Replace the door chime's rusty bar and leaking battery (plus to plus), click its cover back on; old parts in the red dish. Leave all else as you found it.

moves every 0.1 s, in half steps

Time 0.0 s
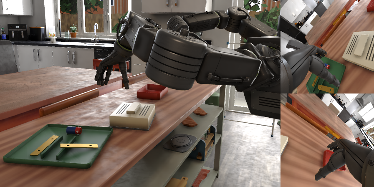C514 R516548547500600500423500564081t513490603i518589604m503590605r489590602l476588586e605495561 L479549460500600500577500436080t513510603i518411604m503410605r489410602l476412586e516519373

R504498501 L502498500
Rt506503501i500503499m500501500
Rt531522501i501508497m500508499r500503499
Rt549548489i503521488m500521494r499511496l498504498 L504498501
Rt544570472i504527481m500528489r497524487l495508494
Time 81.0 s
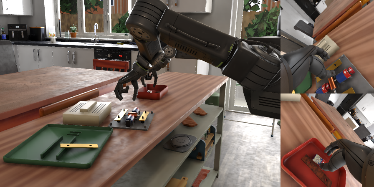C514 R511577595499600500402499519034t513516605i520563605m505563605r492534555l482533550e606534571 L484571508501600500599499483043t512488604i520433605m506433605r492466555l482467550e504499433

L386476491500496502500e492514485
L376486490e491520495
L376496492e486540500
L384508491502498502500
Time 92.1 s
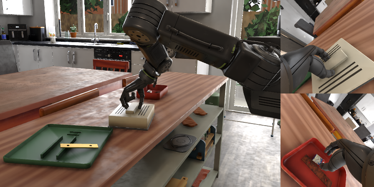C514 R511577595499600500402499519034t513516605i520563605m505563605r492534555l482533550e606534571 L492577497500600501598500482037t513486604i520436606m505436606r492465548l482465544e502500424

Lr500502507l501502505
Lr500501505l500500503
Ll500500503
Lr500500502l500500501
Lm500500499r500500502l500500501
Ll500500501
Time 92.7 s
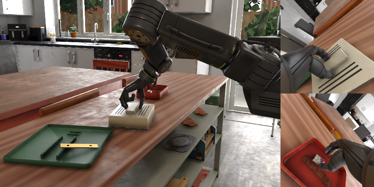C514 R511577595499600500402499519034t513516605i520563605m505563605r492534555l482533550e606534571 L492577497500600501598500482041t512487604i520434606m505434605r492466555l482466548e502500424

hold
Ll501501502
L502494498l501501501
L502484498
L501464496
L495440493
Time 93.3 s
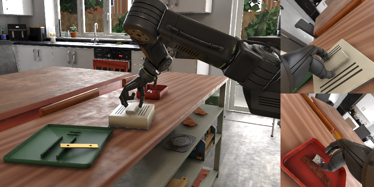C514 R511577595499600500402499519034t513516605i520563605m505563605r492534555l482533550e606534571 L492575497500600501598500482041t512487604i520434606m505434605r492466555l482467550e503499423

L483424478t500505500i500495500m500494500
L467416457t500511500i500489500m500489500e515476433
L457420444t500510500e516484423
L455430442
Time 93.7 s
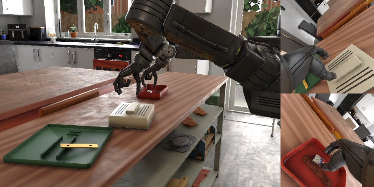C514 R511577595499600500402499519034t513516605i520563605m505563605r492534555l482533550e606534571 L487560491500600501598500482058t512496605i520425606m505425605r492466555l482467550e505495412

L462446453
L472462466
L485476480
hold
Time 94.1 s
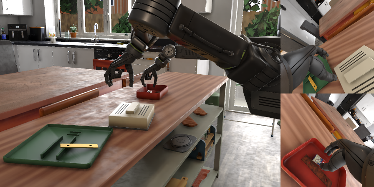C514 R511577595499600500402499519034t513516605i520563605m505563605r492534555l482533550e606534571 L481553484500600501598500482062t512498604i520423606m505423605r492466555l482467550e507496403

hold
hold
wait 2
R506492497t500495500i500505500m500505500
R509484495t500489500i500511500m500511500
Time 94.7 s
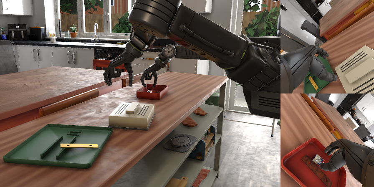C514 R511577595499600500402499519035t513515605i520563605m505563605r492534555l482533550e606534571 L481552483500600501598500482062t512498604i520423606m505423605r492466555l482467550e507496403

R517468490t500489500i500511500m500511500
R524452487t500492500
R531434482
R535424478
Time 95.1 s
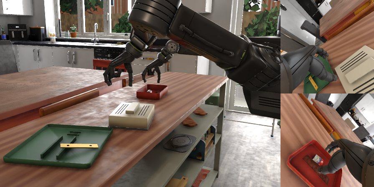C514 R514569593499600501402499519056t513505605i520574605m505574605r492534555l482533550e611530573 L481552483500600501598500482062t512498604i520423606m505423605r492466555l482467550e507496403

R535426480
R532436484
R524454487
R515470490
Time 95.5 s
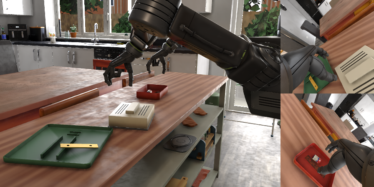C514 R520558590499600501402499519057t513504605i520574605m505574605r492534555l482533550e616526575 L481552483500600501598500482062t512498604i520423606m505423605r492466555l482467550e507496403

hold
R504494499
hold
hold
R502498498
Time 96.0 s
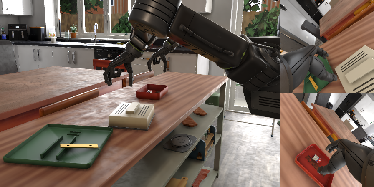C514 R520556589499600500402499519057t513504605i520574605m505574605r492534555l482533550e617525576 L481552483500600501598500482062t512498604i520423606m505423605r492466555l482467550e507496403

hold
hold
hold
R501498496
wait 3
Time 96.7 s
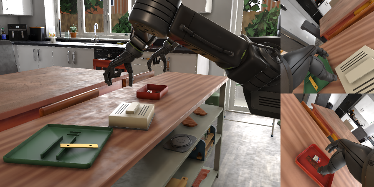C514 R520556589499600500402499519057t513504605i520574605m505574605r492534555l482533550e617525576 L481552483500600501598500482062t512498604i520423606m505423605r492466555l482467550e507496403

hold
hold
hold
hold
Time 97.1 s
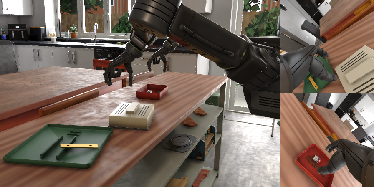C514 R520556589499600500402499519057t513504605i520574605m505574605r492534555l482533550e617525576 L481552483500600501598500482062t512498604i520423606m505423605r492466555l482467550e507496403

hold
hold
hold
hold
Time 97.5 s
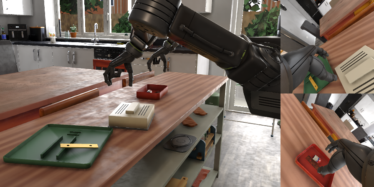C514 R520556589499600500402499519057t513504605i520574605m505574605r492534555l482533550e617525576 L481552483500600501598500482062t512498604i520423606m505423605r492466555l482467550e507496403

done
